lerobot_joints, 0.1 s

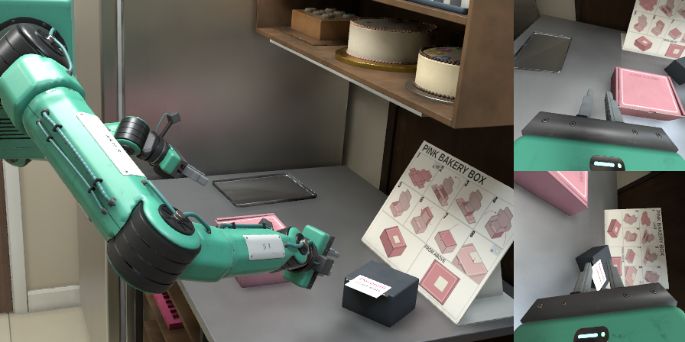R joints 46 55 -79 99 30 -9 -50, 635 -200 131, 65 60 -46, 43 21 88, 28. L joints -15 29 -29 136 -24 -70 51, 437 220 161, 82 10 -57, 12 -99 0, 22. Torso joints 835. Base. Camera 175 -1440 794, 22 91 -34, 97 -22 5
{"right_j1.pos": 45.9, "right_j2.pos": 54.5, "right_j3.pos": -78.6, "right_j4.pos": 99.0, "right_j5.pos": 29.8, "right_j6.pos": -8.5, "right_j7.pos": -49.5, "right_grip.pos": 26, "left_j1.pos": -14.9, "left_j2.pos": 29.4, "left_j3.pos": -28.8, "left_j4.pos": 136.3, "left_j5.pos": -23.9, "left_j6.pos": -69.8, "left_j7.pos": 50.7, "left_grip.pos": 20, "t1.pos": 835.4, "forward.pos": 0.0, "left.pos": 0.0, "turn_left.pos": 0.0}

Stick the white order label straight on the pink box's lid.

{"right_j1.pos": 46.4, "right_j2.pos": 52.9, "right_j3.pos": -82.1, "right_j4.pos": 84.9, "right_j5.pos": 27.4, "right_j6.pos": 13.0, "right_j7.pos": -52.4, "right_grip.pos": 26, "left_j1.pos": -14.9, "left_j2.pos": 29.3, "left_j3.pos": -28.8, "left_j4.pos": 136.2, "left_j5.pos": -23.9, "left_j6.pos": -69.8, "left_j7.pos": 50.7, "left_grip.pos": 20, "t1.pos": 835.3, "forward.pos": 0.0, "left.pos": -0.1, "turn_left.pos": 0.0}
